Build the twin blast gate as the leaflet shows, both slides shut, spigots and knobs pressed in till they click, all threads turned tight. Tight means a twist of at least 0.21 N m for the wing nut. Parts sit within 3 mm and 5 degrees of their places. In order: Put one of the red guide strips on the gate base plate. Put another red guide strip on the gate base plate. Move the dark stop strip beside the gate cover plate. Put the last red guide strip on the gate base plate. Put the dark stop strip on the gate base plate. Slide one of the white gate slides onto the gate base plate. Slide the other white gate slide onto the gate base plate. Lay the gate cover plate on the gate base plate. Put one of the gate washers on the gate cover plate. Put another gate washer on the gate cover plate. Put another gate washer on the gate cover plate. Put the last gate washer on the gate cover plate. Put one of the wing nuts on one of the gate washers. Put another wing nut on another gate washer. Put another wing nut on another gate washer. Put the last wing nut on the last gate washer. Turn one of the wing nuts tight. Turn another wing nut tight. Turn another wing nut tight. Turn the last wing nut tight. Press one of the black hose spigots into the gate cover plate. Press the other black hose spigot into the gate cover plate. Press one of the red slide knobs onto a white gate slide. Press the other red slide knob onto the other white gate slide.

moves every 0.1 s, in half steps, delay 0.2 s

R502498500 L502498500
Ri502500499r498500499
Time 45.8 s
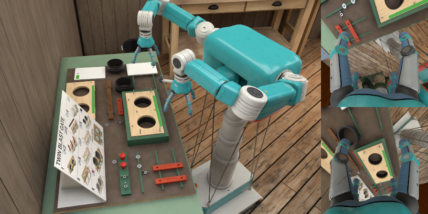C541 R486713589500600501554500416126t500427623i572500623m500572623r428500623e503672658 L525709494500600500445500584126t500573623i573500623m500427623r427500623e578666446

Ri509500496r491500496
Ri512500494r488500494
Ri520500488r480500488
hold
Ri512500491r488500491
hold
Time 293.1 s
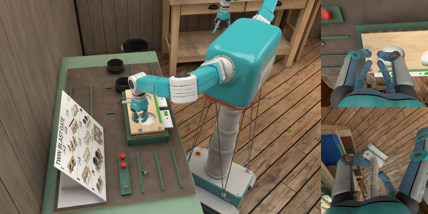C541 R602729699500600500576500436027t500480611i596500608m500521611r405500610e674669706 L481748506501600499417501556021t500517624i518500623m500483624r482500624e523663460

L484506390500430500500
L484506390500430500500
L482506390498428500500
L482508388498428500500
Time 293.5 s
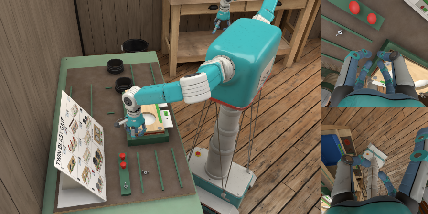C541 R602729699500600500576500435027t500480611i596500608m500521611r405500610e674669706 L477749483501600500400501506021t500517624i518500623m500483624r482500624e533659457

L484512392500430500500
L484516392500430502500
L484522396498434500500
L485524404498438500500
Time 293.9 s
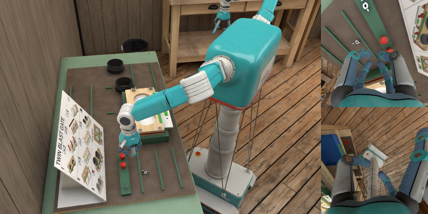C541 R602729699500600500576500435027t500480611i596500608m500521611r405500610e674669706 L474751459501600500411501454021t500517624i518500623m500483624r482500624e534659457

L487530420498448500500
L489534434498458500500
L493536456498472502500
L496534474500484502500
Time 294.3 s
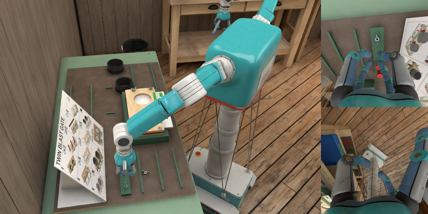C541 R602729699500600500576500435027t500480611i596500608m500521611r405500610e674669706 L471757440502600500439501421021t500517624i518500623m500483624r482500624e528663458

L500528488500492500500
L500518496
L502508500
L502500500500500500500
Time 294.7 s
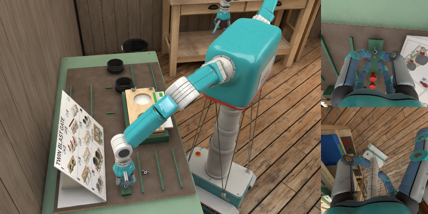C541 R602729699500600500576500435027t500480611i596500608m500521611r405500610e674669706 L470764435501600500448501415021t500517624i518500623m500483624r482500624e522668459

hold
hold
L498504500
L498510500
L500514500
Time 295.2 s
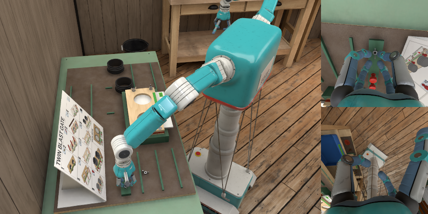C541 R602729699500600500576500435027t500480611i596500608m500521611r405500610e674669706 L470765435501600500448501414021t500517624i518500623m500483624r482500624e522668459

L500514500
L500514500
L500514500
L502512500
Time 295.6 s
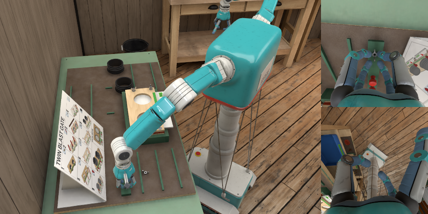C541 R602729699500600500576500435027t500480611i596500608m500521611r405500610e674669706 L470768435501600500448501415021t500517624i518500623m500483624r482500624e520670460

L502510500
L502508498
L500504498
L500502500
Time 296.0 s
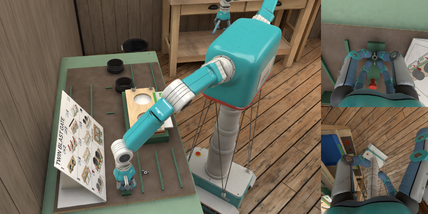C541 R602729699500600500576500435027t500480611i596500608m500521611r405500610e674669706 L470771435501600500448501415021t500517624i518500623m500483624r482500624e519671460

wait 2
L500498500t500501499
hold
Lr500500499
hold
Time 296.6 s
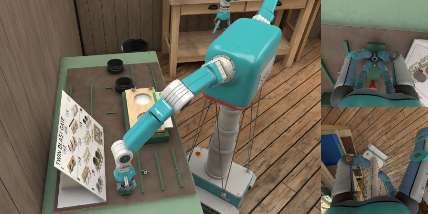C541 R602729699500600500576500435027t500480611i596500608m500521611r405500610e674669706 L470772435501600500448501415021t500518623i518500623m500483624r482500623e518672460

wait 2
Lt500496500i496500500m500506499r504500500
Lr504500501
L500498500m500506500
Lt500496500i496500500m500505500r504500500
Lt500496500i496500500m500505500r505500500
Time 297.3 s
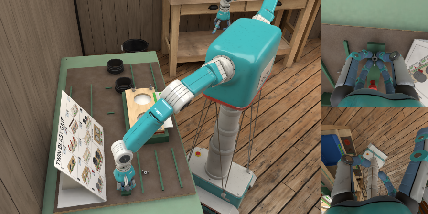C541 R602729699500600500576500435027t500480611i596500608m500521611r405500610e674669706 L470772435501600500448501415014t500515623i515500623m500487623r485500623e518672460

Lt500498500i496500500m500501499r506500499
L500500500t500501500r506500500
L500500500t500496498i496500498m500507497r505500497
Lt500492496i490500494m500512494r508500494
Li489500494r509500494
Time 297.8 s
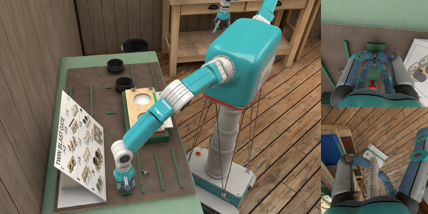C541 R602729699500600500576500435027t500480611i596500608m500521611r405500610e674669706 L470772435501600500448501415012t500514624i513500624m500489624r489500624e518672460

Lm500510495
Lr508500496
hold
hold
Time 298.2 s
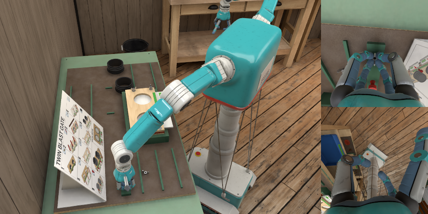C541 R602729699500600500576500435027t500480611i596500608m500521611r405500610e674669706 L470772435501600500448501415009t500513623i512500623m500491623r490500622e518672460

L500482500
L500464502500502500500
L502446512500508500500
L506438528500516500500i494500497m500510495r508500496
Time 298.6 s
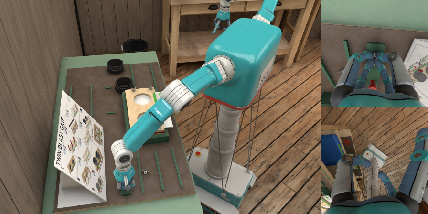C541 R602729699500600500576500435027t500480611i596500608m500521611r405500610e674669706 L470771435501600500448501415009t500513623i512500623m500491623r490500622e519672460

L511438554498530500500t500498499i496500498m500509495e548462487
L515446574498540500500e550468487
L509468554500530500500
hold
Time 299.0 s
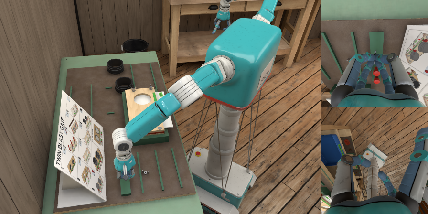C541 R602729699500600500576500435027t500480611i596500608m500521611r405500610e674669706 L471759441501600499438500422003t500508621i507500620m500492623r491500622e527664458

hold
Lt500499499i497500498m500508495r506500496
Lt500501501i501500500m500504498r502500499
hold
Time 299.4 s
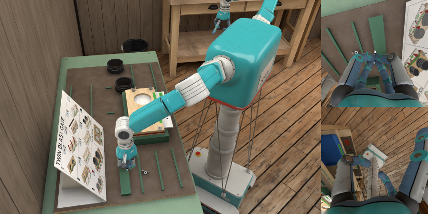C541 R602729699500600500576500436027t500480611i596500608m500521611r405500610e674669706 L472756448501600499428500431003t500508621i507500621m500492623r491500622e531662457

L500498500r503500499
Lt500498499i496500498m500508496r507500497
Lt500497498i494500497m500510495r508500496
Lt500497498
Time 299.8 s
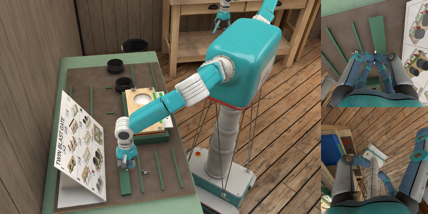C541 R602729699500600500576500435027t500480611i596500608m500521611r405500610e674669706 L472756448501600499428500431004t500509622i508500621m500492623r490500622e531662457

Lt500499499i497500499m500507496r506500497
Lt500501501i501500501m500504498r503500499
L500498498498500500500t500498499i496500498m500509495r508500496
L500502494492500500500
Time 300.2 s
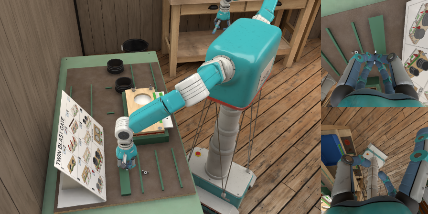C541 R602729699500600500576500435027t500480611i596500608m500521611r405500610e674669706 L472756448501600499428500431003t500508621i507500620m500492623r491500622e530662457

L498508490488500500500i495500497
L498506492490500500500
hold
hold
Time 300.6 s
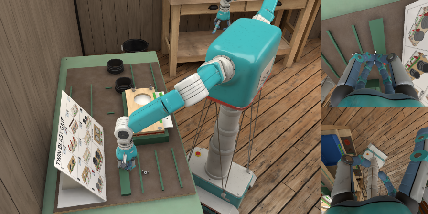C541 R602729699500600500576500435027t500480611i596500608m500521611r405500610e674669706 L472757447502600494428497431003t500508621i507500621m500492623r491500622e530662457

Lt500499500i498500499m500507496r506500497
Lt500501501i501500501m500504498r503500499
hold
Lt500501500r503500498
